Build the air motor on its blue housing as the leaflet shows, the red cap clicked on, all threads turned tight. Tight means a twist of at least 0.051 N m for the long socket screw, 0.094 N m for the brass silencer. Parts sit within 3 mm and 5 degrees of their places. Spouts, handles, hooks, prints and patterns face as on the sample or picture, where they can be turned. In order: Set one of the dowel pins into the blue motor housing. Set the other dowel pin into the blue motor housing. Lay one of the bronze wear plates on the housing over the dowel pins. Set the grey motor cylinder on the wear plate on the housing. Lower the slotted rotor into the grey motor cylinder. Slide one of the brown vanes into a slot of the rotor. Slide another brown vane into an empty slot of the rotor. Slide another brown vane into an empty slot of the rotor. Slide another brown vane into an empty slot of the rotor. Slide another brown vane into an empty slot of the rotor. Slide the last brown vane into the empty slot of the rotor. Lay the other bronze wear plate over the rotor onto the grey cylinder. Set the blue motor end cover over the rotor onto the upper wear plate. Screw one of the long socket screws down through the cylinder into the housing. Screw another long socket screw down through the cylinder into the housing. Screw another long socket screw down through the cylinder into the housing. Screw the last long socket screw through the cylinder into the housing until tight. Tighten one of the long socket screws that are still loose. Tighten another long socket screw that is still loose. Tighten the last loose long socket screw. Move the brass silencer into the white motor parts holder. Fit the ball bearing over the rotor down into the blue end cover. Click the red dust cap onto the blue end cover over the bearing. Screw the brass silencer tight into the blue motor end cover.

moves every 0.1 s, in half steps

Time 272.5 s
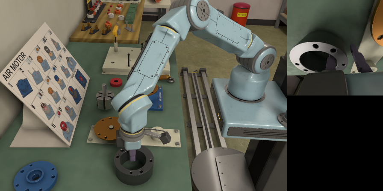C536 R496648372500600500487500599036e535559433

hold
hold
R500500500500500500464
hold
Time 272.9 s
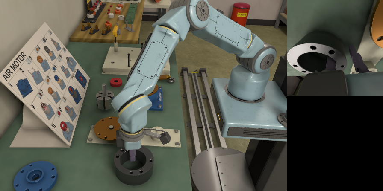C536 R496648372500600500487500599027e535559434

hold
hold
hold
hold
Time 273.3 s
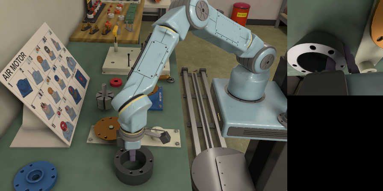C536 R496648372500600499487501599021e535559434

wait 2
R500482500
R500462503
R503442518500504500500
R507432538494510500500e515448547
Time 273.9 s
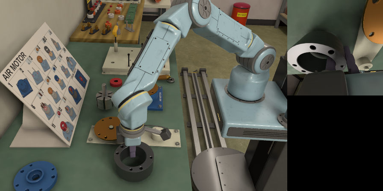C536 R496643374500600502488498599021e537556435

R509430566494516500500e516440567
R512438587496520499500e522434575
R514448594496522499500
R515454595497522500500
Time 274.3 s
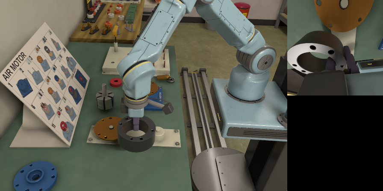C536 R498632392500600501503499600021e542543449

R514454594497522500500
R515452595494522500500
R514452597496522499500
R514454594497522500500
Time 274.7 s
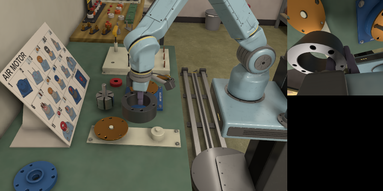C536 R501624413500600501519499598021e551531462

R514454591497522500500
R512454593496522502500
R512452593496522502500e551466552
R514452594497524500500e553470549
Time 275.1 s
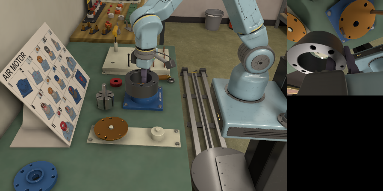C536 R504616433500600501535499594021e562523473

R514454594496522499500e555472537
R515458590496520502500
R511474579496520502500
R509496560496516502500
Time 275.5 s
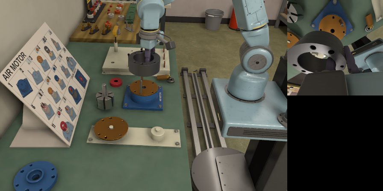C536 R507610453500600500550500587021e572518479

R503514537497508500500
R503520515
R499518504497502503500
R500510500
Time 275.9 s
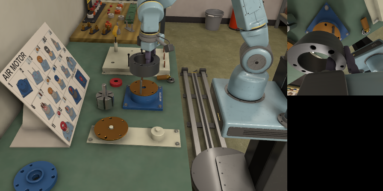C536 R507616458500600500554499584021e571519481

R501498498496500502500
hold
hold
hold
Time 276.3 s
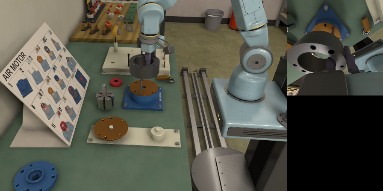C536 R507617458500600500554500584021e570519481

R501490498495500503500
hold
R500488500
hold
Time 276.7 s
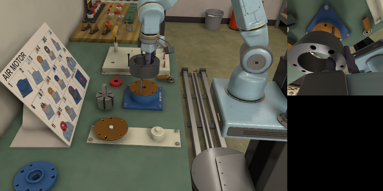C536 R507617458500600499554501584021e571519481

R500492500
R500500500
R500508500
R500508500
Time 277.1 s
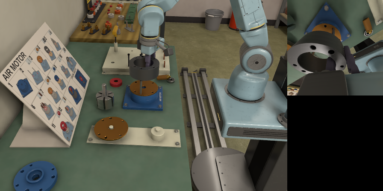C536 R507619458500600499554501584021e569519481

R500504500
R501498498
hold
hold
hold
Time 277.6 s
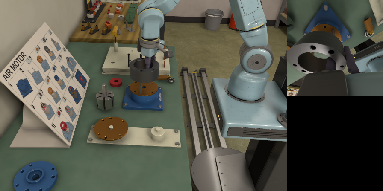C536 R507621458500600499554501584021e568520481

hold
R500504500
R500520500
R498528499
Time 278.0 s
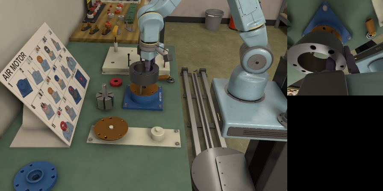C536 R507625458500600499554501584021e566521481

R501528498
R501526498
R500522500
R500514500
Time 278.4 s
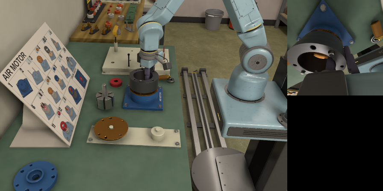C536 R507633458500600499554501584021e561524481

R500508500
hold
R500492500
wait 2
R500500500500500500510
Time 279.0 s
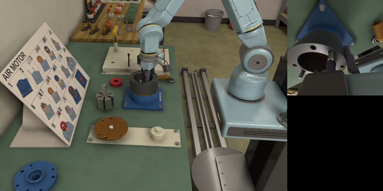C536 R507634458500600499554501584021e560525481

hold
hold
R503500500
hold
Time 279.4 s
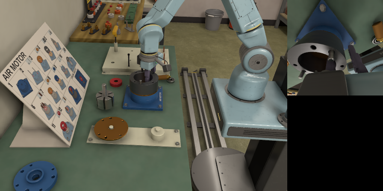C536 R507634458500600499554501584031e560525481

hold
hold
hold
R498486499
R498468496e516492506
